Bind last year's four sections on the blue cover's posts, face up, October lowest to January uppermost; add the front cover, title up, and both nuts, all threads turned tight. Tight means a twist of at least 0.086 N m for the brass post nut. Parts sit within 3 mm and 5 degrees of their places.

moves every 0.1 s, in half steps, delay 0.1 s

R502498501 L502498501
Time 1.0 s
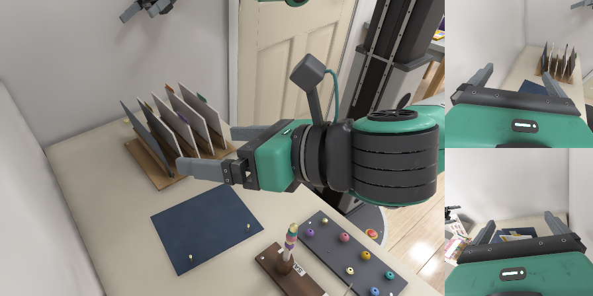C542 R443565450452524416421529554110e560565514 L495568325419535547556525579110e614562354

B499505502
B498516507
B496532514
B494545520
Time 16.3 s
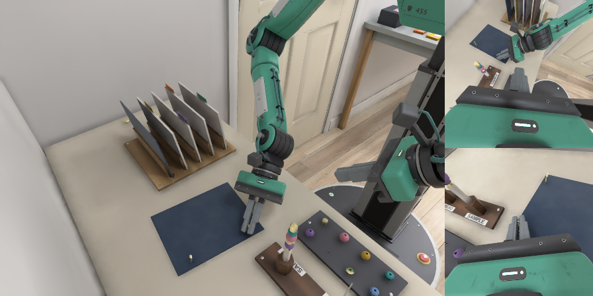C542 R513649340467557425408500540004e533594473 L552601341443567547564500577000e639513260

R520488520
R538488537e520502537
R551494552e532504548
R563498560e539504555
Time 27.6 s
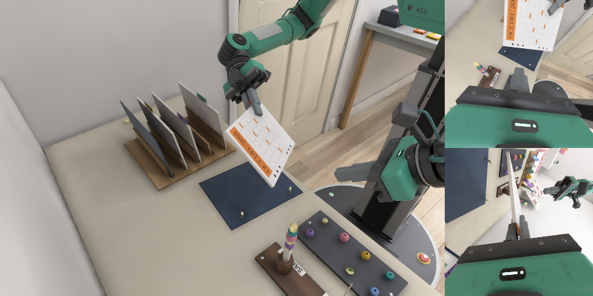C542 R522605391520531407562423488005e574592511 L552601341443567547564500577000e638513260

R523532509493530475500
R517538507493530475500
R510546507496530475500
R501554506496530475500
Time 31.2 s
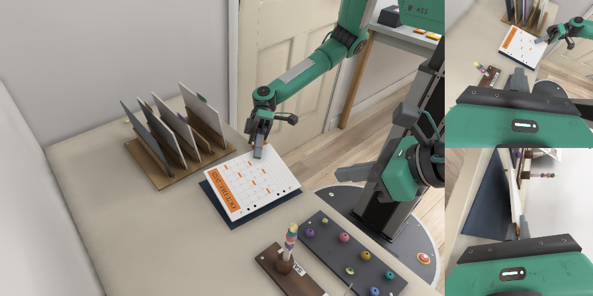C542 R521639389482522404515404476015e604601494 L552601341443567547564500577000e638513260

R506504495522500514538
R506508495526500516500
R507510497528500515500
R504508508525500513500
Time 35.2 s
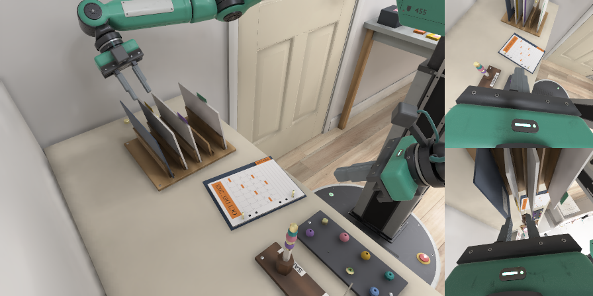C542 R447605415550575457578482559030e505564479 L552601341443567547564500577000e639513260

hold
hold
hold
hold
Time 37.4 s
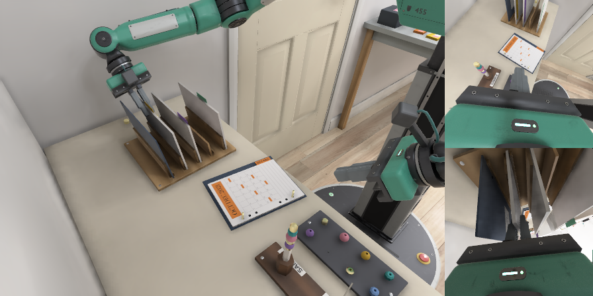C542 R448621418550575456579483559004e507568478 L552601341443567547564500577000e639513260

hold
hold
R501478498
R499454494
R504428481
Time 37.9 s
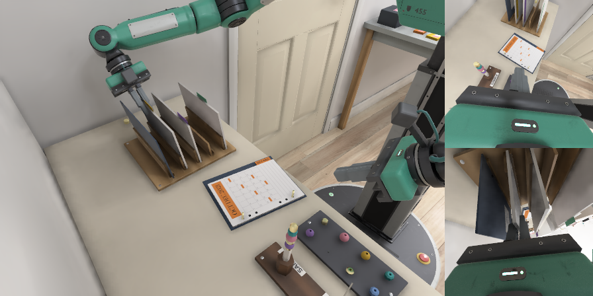C542 R448619418549575456579483559005e507568478 L552601341443567547564500577000e639513260

R515418462
R532424439
R546436422
R553446415e497500488
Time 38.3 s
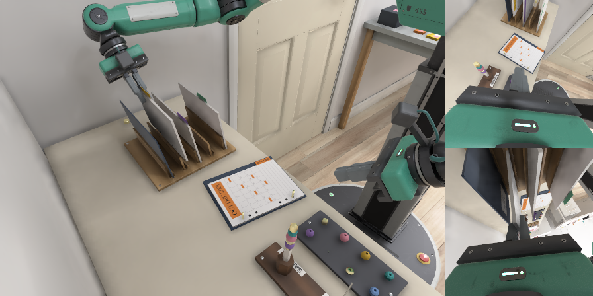C542 R452604409549576457579483559005e507566479 L552601341443567547564500577000e639513260

R555448416e491492491
R555446416e491496481
R556446415
R556448415
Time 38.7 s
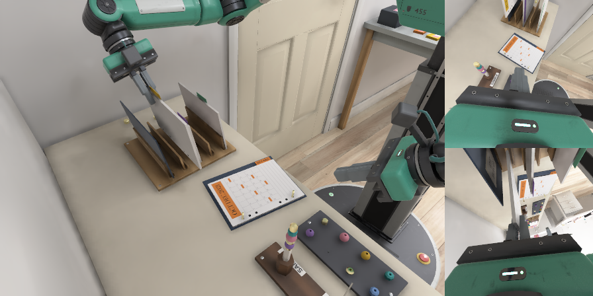C542 R463594391549576457579483559005e506566477 L552601341443567547564500577000e639513260

R557450418500502497500
R566462429497510490500
R575476448496518485500
R571496477494526478500
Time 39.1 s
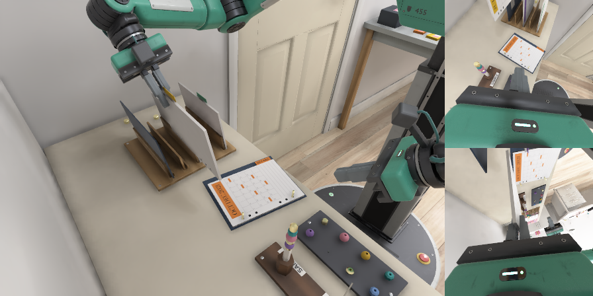C542 R477585374550572453582479554005e507571471 L552601341443567548564500577000e639513260

R560508499492530477500
R554520514493530475500
R552522517495530477500
R550524516495528477500
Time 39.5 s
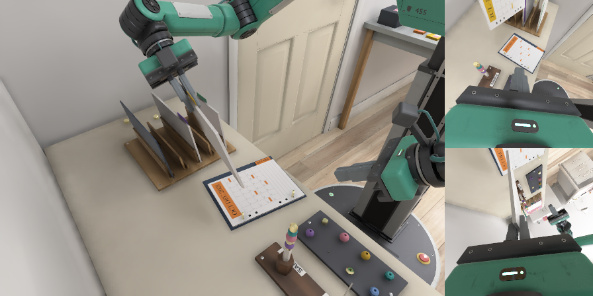C542 R488588375550563440587469539005e514577478 L552601341443567547564500577000e639513260

R550524516495530477500
R550522516493530475500
R549522518493530475500
R547524517493528475500
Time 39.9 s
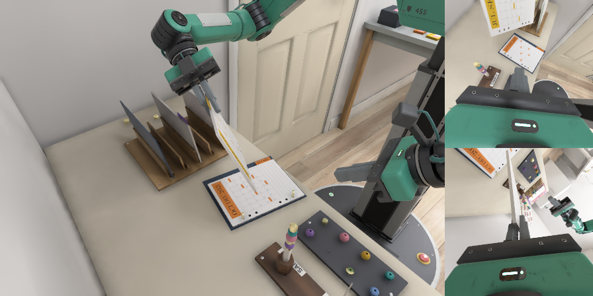C542 R499594379544550426586453519005e530585492 L552601341443567547564500577000e639513260

R549524518495528477500
R549524518495528477500
R549522518495530477500
R547524517493530475500
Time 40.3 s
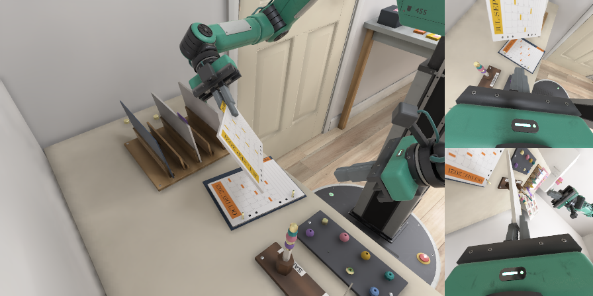C542 R507598382536542417580441505005e542588499 L552601341443567547564500577000e639513260

R547524517492528477500
R547524517494528478500
R548524519495530477500
R546524518493530475500
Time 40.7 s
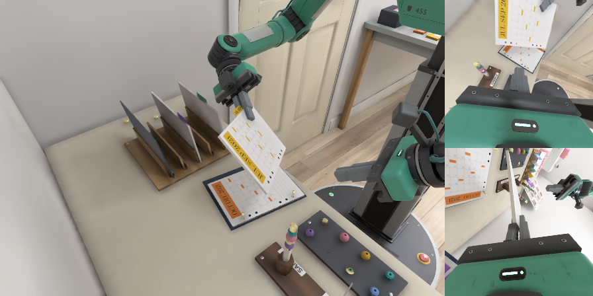C542 R516603386523533408569428492005e561592507 L552601341443567547564500577000e639513260

R545526520493530475500
R540528516495530477500
R534534517495530477500
R524540515494530478500
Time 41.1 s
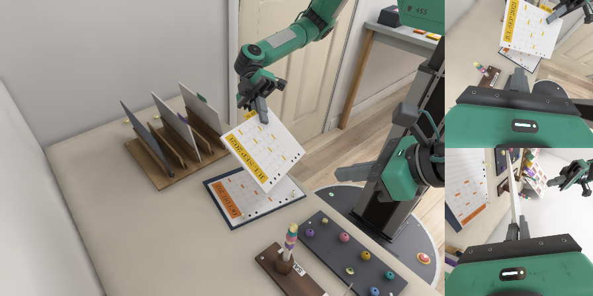C542 R524609389507526404552416481005e581593511 L552601341443567547564500577000e638513260

R515546513494530478500
R506556509493530475500
R495564506493528475500
R487566505494528478500
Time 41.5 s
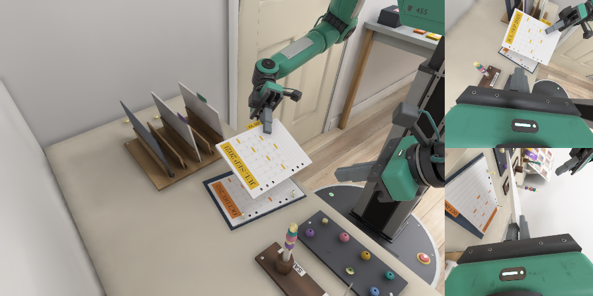C542 R526620392490522403532408476005e599594508 L552601341443567547564500577000e638513260

R481564506495526479500
R485552504497522483500
R490534503498514489500
R496516502499508494500
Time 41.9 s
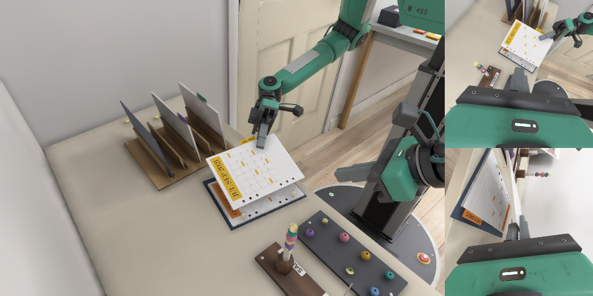C542 R523633392476521405514404475005e608598499 L552601341443567547564500577000e638513260

hold
hold
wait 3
R499498502
hold
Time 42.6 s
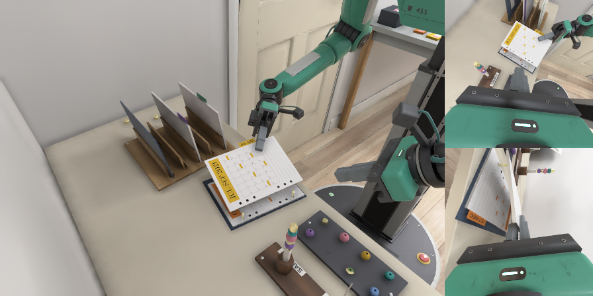C542 R522634392475522406513404475005e608598499 L552601341443567547564500577000e638513260

hold
hold
R507500490497500500500
R511502481
R511504478497502500500
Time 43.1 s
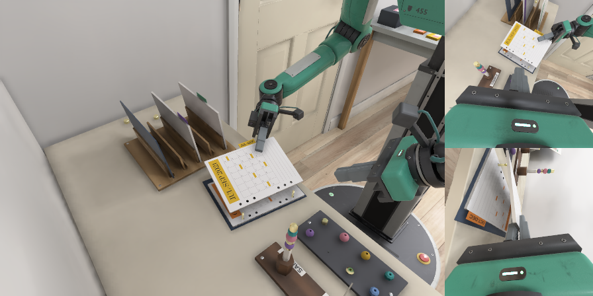C542 R523634390475521405513404476005e609599497 L552601341443567547564500577000e638513260

R507504483
R505506494
R503506500
R500508503
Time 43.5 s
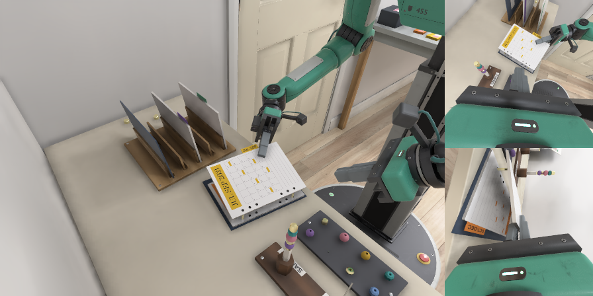C542 R524636388474520405513404476005e609600495 L552601341443567547564500577000e638513260

R502510501
R502510501
R502510501
hold
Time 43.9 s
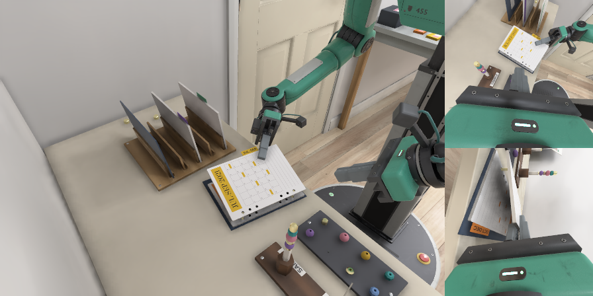C542 R524638388475520405513404476005e610600494 L552601341443567547564500577000e638513260

hold
R500498503
hold
hold
hold
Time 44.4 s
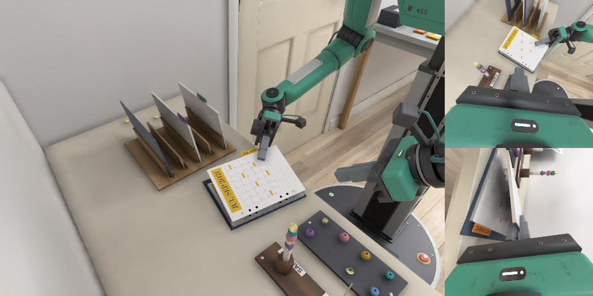C542 R524639388475520405513404476005e610600493 L552601341443567547564500577000e638513260

R502498501505500504524
R503498500513500507540
R504500498519500508540
R505502496523500512537
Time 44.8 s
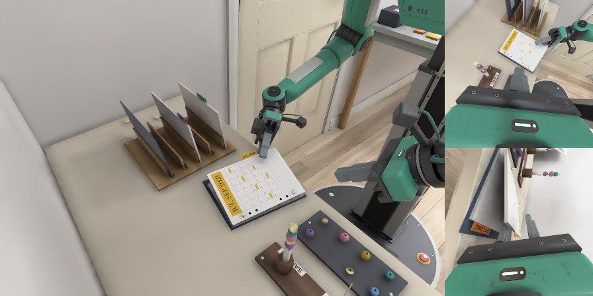C542 R524639388474525407515406471041e609600495 L552601341443567547564500577000e638513260

R505506496527500514500
R506508499527500514500
R504506508523500512500
R503502520520500510500
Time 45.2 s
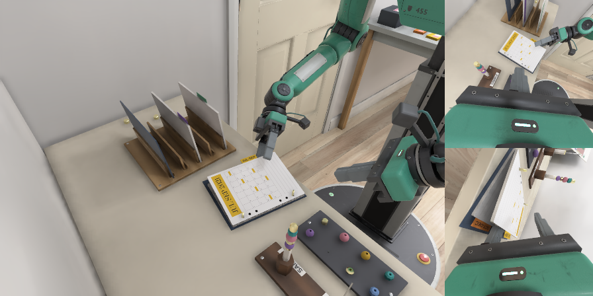C542 R525640387471539413524414454067e606598499 L552601341443567547564500577000e638513260

R502498531516500509500
R506490536514500508500
R518464530516498509500
R524436518520496510496
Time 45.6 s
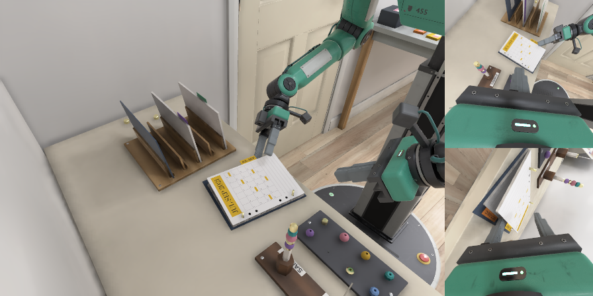C542 R525639393468547418529422444067e610596500 L552601341443567547564500577000e638513260

R513416495518490513500
R491408471512482514495
R472408453508474513500e417532482 L500500500
R464412444503468512495e385534482
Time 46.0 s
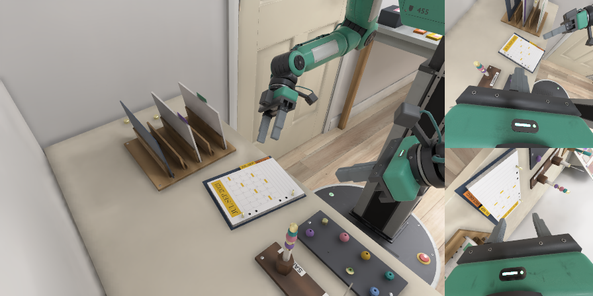C542 R526620389472554420543433440059e607599498 L553601341443567547564500577000e638513260

R461416448503466512500
R460420456502464514496
R461430472502464514500
R462444488502464514497
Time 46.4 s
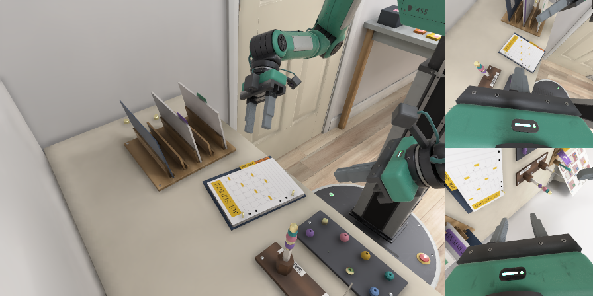C542 R518605381486554417561439450050e586602496 L552601341443567547564500577000e638513260

R464458506502464514500
R464468519502464514500e405466523
R465478532502464514500e421464524
R466486540504464515496e431462527
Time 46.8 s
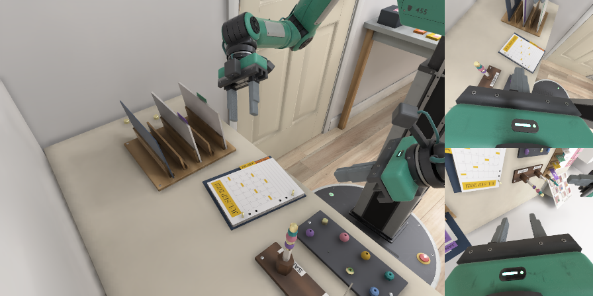C542 R510597382502555417578446467047e562596500 L552601341443567547564500577000e638513260

R465492549504464515500e440458528
R465496552502464514500e448460524
R466496554502464514500e452462519
R467498553504464515496e453464513
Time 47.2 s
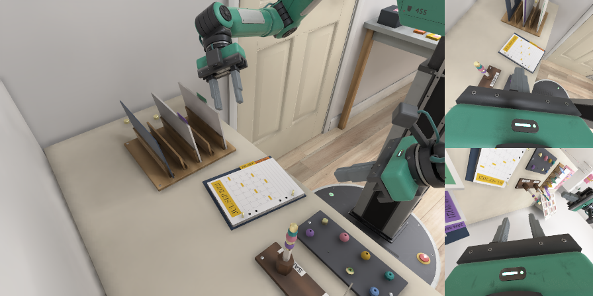C542 R503596392518558420589456488043e550588506 L552601341443567547564500577000e639513260

R466498554505464513500e456464510
R466498554505464513500
R468498555504464515500
R468498555504464515496
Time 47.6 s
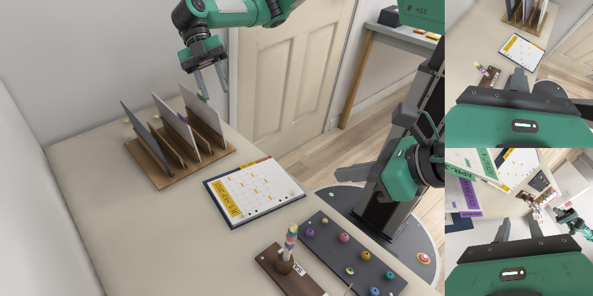C542 R495596403531563429593465511039e542581509 L552601341443567547564500577000e639513260

R466498554504464515500
R465498556505464513500
R464498558505464513500
R464500558504464515496
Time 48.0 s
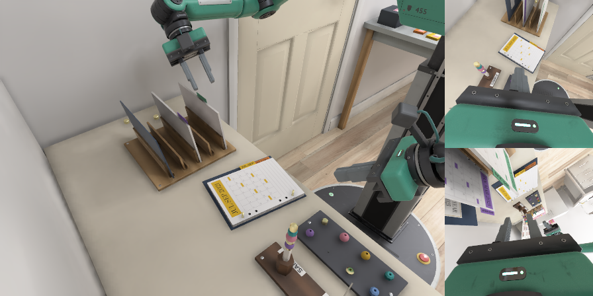C542 R486597417543569442590475537035e531572511 L552601341443567547564500577000e639513260

R464506560504464515500
R462512566503466512500
R462524566503474510500
R467536563503484507500
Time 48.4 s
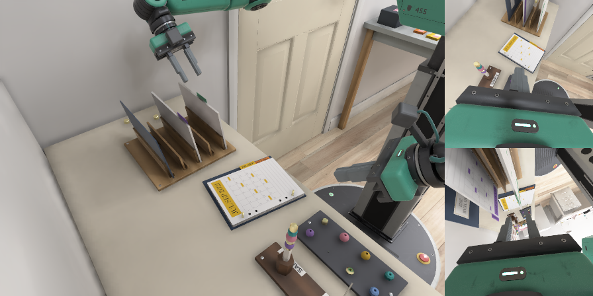C542 R479599428549574453581481555031e527567511 L552601341443567547564500577000e639513260

R478538548502492504500
R485532534
R494516515
R499504504
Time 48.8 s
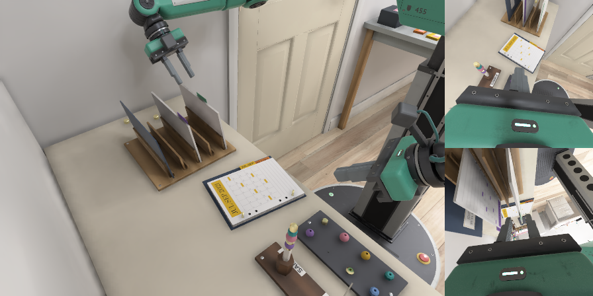C542 R474606437550575456578482559031e526565511 L552601341443567547564500577000e639513260

R503498500
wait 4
R506496499
hold
hold
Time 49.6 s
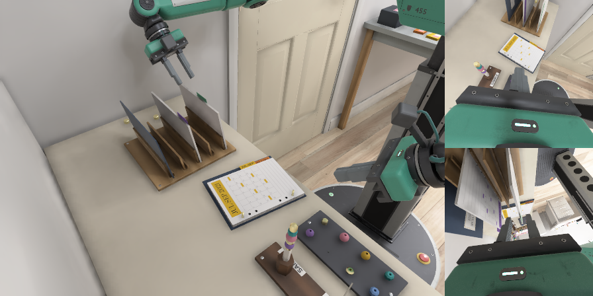C542 R474607437550575457579482559031e526565511 L552601341443567547564500577000e639513260

hold
R506516502
R508536506
R511552508
R511554508
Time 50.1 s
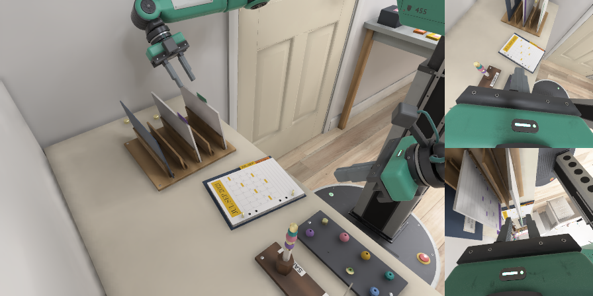C542 R475610438550575456579482559031e527566511 L552601341443567547564500577000e639513260

R511548505
R509538504
R505520504
hold
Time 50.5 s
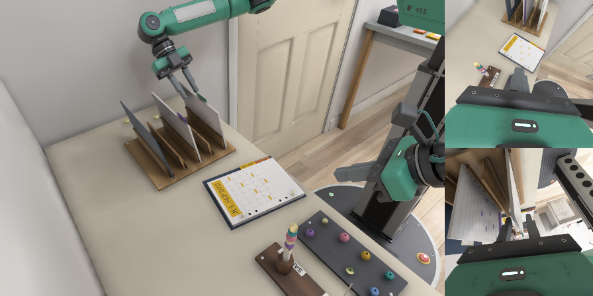C542 R476621439550575456579482559031e529570510 L552601341443567547564500577000e639513260

R503498500
R503498500499500502469
hold
hold
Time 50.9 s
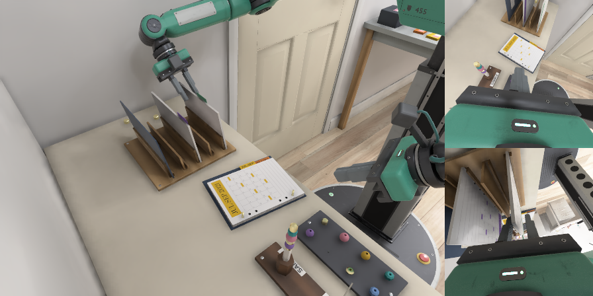C542 R476622439549575456579483559006e530570510 L552601341443567547564500577000e639513260

hold
hold
hold
R500478497
R499454492
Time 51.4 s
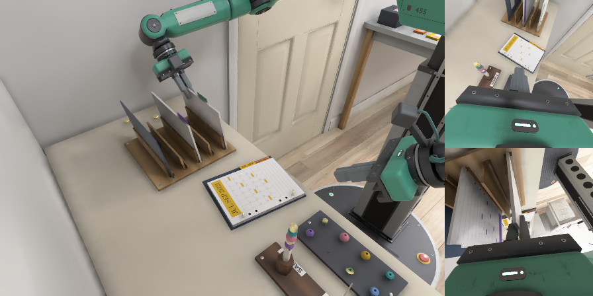C542 R476622439549575456579483559005e530570510 L552601341443567547564500577000e639513260

R504430478
R514418463
R530424441
R545436424
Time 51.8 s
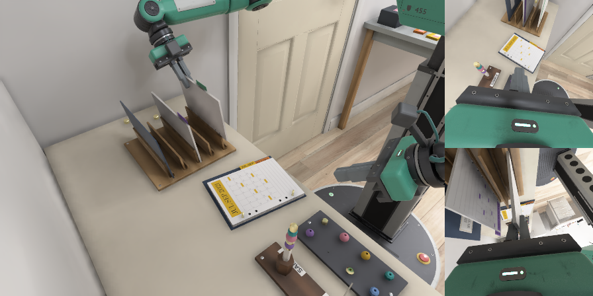C542 R477608434549576456579483559005e528567511 L552601341443567547564500577000e639513260

R553446415
R555448416
R555448416
R555446416
